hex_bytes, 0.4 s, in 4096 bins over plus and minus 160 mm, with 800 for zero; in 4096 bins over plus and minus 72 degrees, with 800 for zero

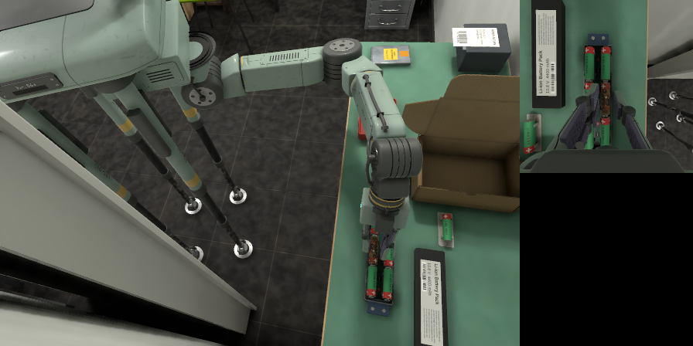R 128 752 223, -7 94 -33, -98 0 20, 24. Base. Camera 813, -14 86 49, 99 17 0

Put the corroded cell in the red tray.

78A80292E800800800CCD800800800
